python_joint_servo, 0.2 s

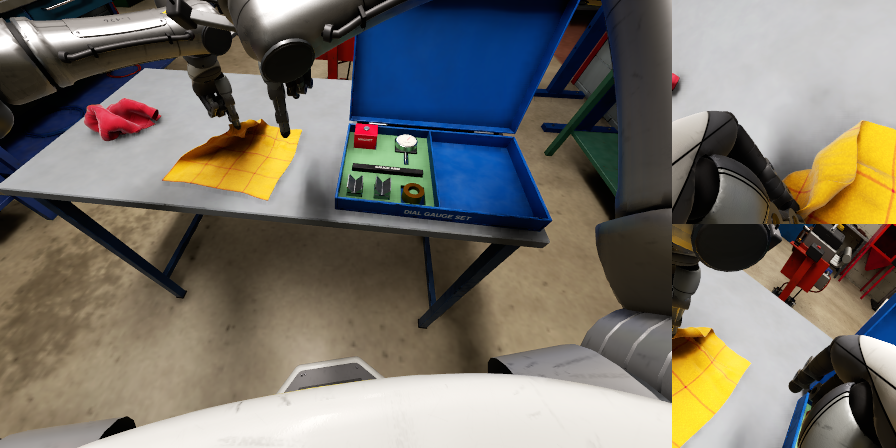R joints 112 42 -84 122 78 -91 118, 571 16 1023, 0 0 -100, 97 -25 0, 74, tips 9 -10 133, 17 112 134, 6 47 80, -11 43 72. L joints 90 47 -80 83 86 -86 91, 735 165 905, -34 -25 -91, -74 -52 43, 0, tips 17 -41 135, 18 -56 136, 7 -49 68, -11 -47 60. Torso joints 582. Base. Head -8 54. Camera 129 -9 1271, 58 -8 -81, -14 -99 0
right.servo_j([1.949, 0.727, -1.468, 2.123, 1.362, -1.593, 2.052])
right.gripper.move(0.074)
right.move_thumb(0.009, -0.010, 0.133)
right.move_index(0.017, 0.112, 0.134)
right.move_middle(0.006, 0.047, 0.080)
right.move_ring(-0.011, 0.043, 0.072)
left.servo_j([1.565, 0.813, -1.388, 1.456, 1.509, -1.499, 1.586])
left.gripper.move(0.000)
left.move_thumb(0.017, -0.041, 0.135)
left.move_index(0.018, -0.056, 0.136)
left.move_middle(0.007, -0.049, 0.068)
left.move_ring(-0.011, -0.047, 0.060)
torso.move(0.582)
base.move(0.000, 0.000, 0.000)
head.move(-0.136, 0.941)

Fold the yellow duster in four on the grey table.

right.servo_j([1.950, 0.727, -1.467, 2.122, 1.363, -1.594, 2.052])
right.move_ring(-0.010, 0.043, 0.072)
left.servo_j([1.545, 0.809, -1.387, 1.469, 1.561, -1.491, 1.595])
left.move_thumb(0.022, -0.080, 0.115)
left.move_index(0.025, -0.019, 0.115)
left.move_middle(0.007, -0.048, 0.068)
head.move(-0.138, 0.939)
